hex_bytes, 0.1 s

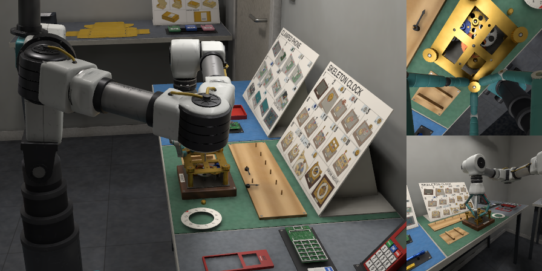R -49 633 1356, 0 100 0, -96 0 -27, 19, tips 0 -16 167, 14 8 168, -14 8 168. Camera 683, 0 38 92, 100 1 0

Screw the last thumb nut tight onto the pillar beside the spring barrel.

80080080080080082EFAA8008217E37D07E67D18317E07DB
